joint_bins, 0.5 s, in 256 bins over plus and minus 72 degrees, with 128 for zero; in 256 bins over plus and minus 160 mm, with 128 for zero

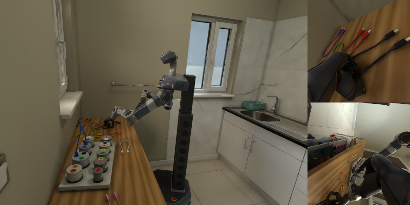R joints 100 39 -86 115 106 -92 -136, 342 -166 982, 61 58 -54, -69 72 0, 19, tips 15 23 124, 15 70 125, 6 44 74, -10 40 66, -22 39 59. L joints 16 58 -85 67 40 -48 31, 582 -19 815, 1 0 -100, -87 49 -1, 11, tips 17 -29 106, 18 -65 107, 7 -44 74, -10 -40 67, -22 -39 60. Torso joints 597. Base. Camera 100 1489 1504, 5 -96 -26, -100 -7 6

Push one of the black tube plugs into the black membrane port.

128 128 128 128 128 128 128 48 128 128 128 128 128 128 128 128 128 128 128 128 128 128 128 128 128 128 128 128 128 128 9 128 124 128 128 132 128 128 128 128 128 128 128 128 128 128 128 128 128 128
